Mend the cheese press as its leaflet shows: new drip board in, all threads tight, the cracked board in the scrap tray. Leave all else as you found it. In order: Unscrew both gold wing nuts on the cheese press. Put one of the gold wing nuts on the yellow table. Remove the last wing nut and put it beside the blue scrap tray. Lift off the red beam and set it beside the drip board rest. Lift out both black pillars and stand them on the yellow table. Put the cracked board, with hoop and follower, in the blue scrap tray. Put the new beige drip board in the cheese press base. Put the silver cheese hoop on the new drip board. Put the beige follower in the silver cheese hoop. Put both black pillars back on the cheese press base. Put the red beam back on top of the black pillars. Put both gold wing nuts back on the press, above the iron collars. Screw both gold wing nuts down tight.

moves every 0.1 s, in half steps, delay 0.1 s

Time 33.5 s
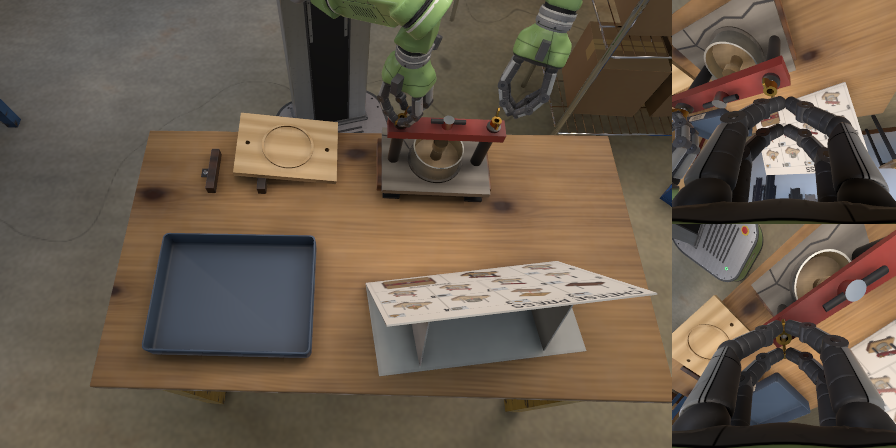C565 R530688399500600500581500442000t518493647i518507647m482508647r482493646e481650455 L582680396481588457592500460000t518507646i518495646m482494646r482507646e561660484

Lt500498499
hold
L494498504503500497500t500500499i500502499m500502499r500498499
Re502492494 L489498504511502494500t500505500i500496500m500495500r500504500
R499484502500490500500 L488498503517504492500t500510501i500489501m500488501r500511501
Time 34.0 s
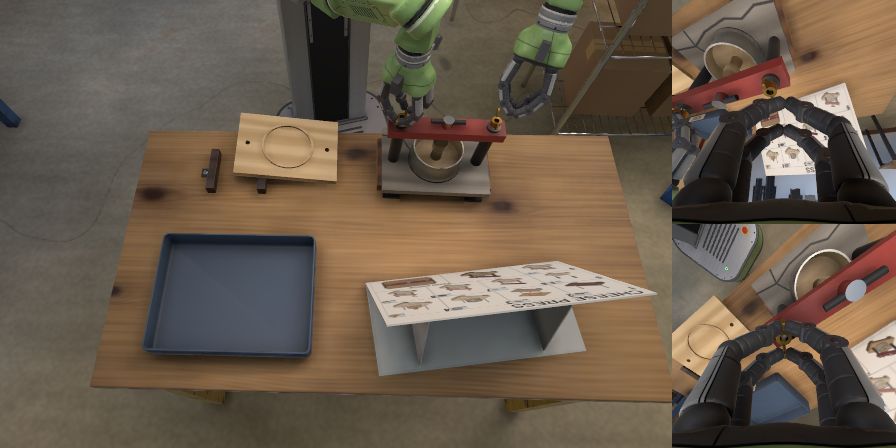C565 R530688399500600500581500442000t518493647i518507647m482508647r482493646e481650455 L582680397482590459592500460000t518508646i518494646m482494646r482507646e561658483

R499480502500472500500 L488498502519504491500t500510501i500487501m500487501r500513501
R497478503500458500500 L490498502519502491500i500490501r500510501
R497476503498454499500 L490496502520502489500m500496500r500504500
R497480503500454500500 L488498503520504489500i500499500
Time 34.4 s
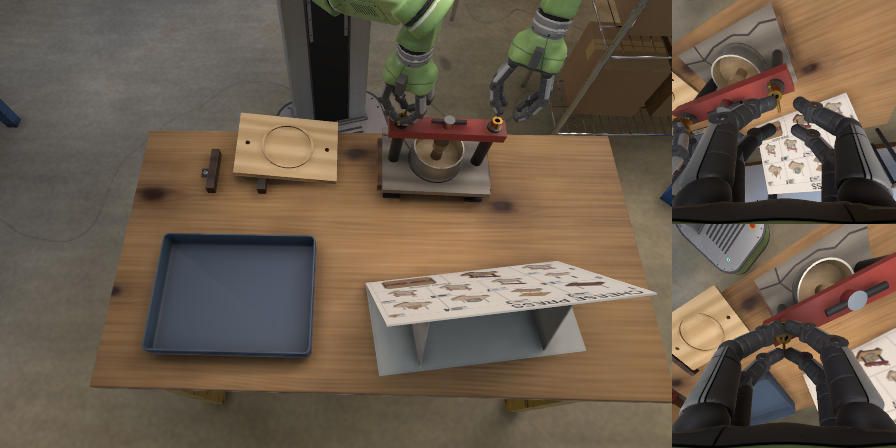C565 R530685398501600500592499461000t518495645i518503645m482503644r482495645e481646455 L580681397488595472591500458020t518518647i518482647m482481647r482519647e560653478

R496506505501454503500 L488500502519504491500t500499500m500501500r500499500
R497506501500454500500t500512494 L492500499521502492500
R497500501500454500500 L492500499521502492500i500501500
R497492501500454500500 L489498500519504491500m500501500r500499500
